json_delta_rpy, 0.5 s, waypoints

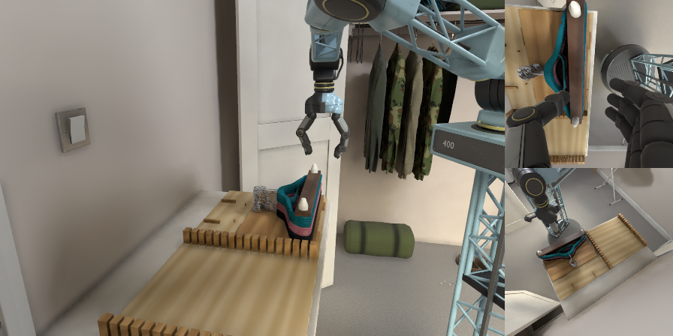R 363 -357 261, -3 1 -100, -87 49 3, 67, tips 0 -46 175, 30 44 178, 0 44 178, -30 44 178. Base. Camera 851 651 541, -24 -93 -30, -97 25 -1

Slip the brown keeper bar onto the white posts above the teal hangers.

{"arm": {"position": {"x": -12.3, "y": 7.2, "z": 22.5}, "rotation": {"roll": 0.3, "pitch": 0.3, "yaw": 0.0}, "grip": 0.58, "thumb": {"thumb_x": 0.0, "thumb_y": -11.2, "thumb_z": 0.0}, "index": {"index_x": 0.0, "index_y": 11.3, "index_z": 0.0}, "middle": {"middle_x": 0.0, "middle_y": 11.1, "middle_z": 0.0}, "ring": {"ring_x": 0.0, "ring_y": 11.6, "ring_z": 0.0}}}
